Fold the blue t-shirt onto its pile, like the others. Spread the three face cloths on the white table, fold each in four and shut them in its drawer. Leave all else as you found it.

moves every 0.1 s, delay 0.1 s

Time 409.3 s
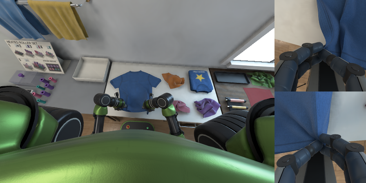C565 R520675295500600500600500492000t500496645i512507647m488506646e565646216 L467677297499600500599501513000t500504644i512496647m488497646e437642213 E503566

R509508493 L508508493
R504513493 L503513493
R501520492 L501518492
R498523493 L499521493
R495524493 L497522493500499499500
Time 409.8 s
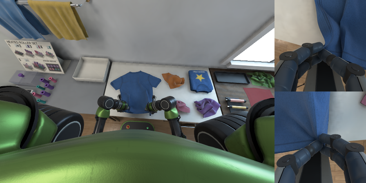C565 R524680292500600500600500492000t500496645i512507647m488506646e565643210 L470681294500600500599500513000t500504644i512496647m488497646e433641210 E503566

R492522494 L493521494500498499500
R487521495 L489519495500498500500
R483519495 L485518495501498500500
R478518496 L481517496501498500500
R476517497 L478516496500498500500
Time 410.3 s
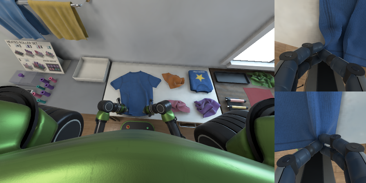C565 R520690289500600500600500492000t500496645i512507647m488506646e570642209 L467690292500600500599500515000t500504644i512496647m488497646e435638204 E503566

R476515498 L478514498500498501500
R478512499 L480511499
R482508499 L485508499
R486505499 L489505499500499500500
R492503499
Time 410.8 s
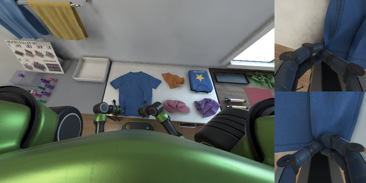C565 R509696288501600500600499492000t500496645i512507647m488506646e576644216 L458696291500600500598500518000t500504644i512496647m488497646e448636202 E503566

hold
R499500500
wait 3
Rt500524485i500479489m500481490
Rt500515491i500487493m500489494
Rt500497498i500502498m500504499
Rt500484500i500513499m500514500
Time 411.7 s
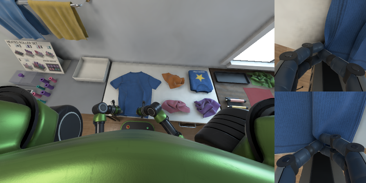C565 R507697288500600500600500492000t500495645i512507647m488506646e576644217 L456697290500600500598500518000t500504644i512496647m488497646e450636202 E503566

Rt500482501i500514500m500516501
Rt500485501i500512501m500513501
Rt500494501i500505501m500506501
Rt500499500m500501500
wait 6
R500496500
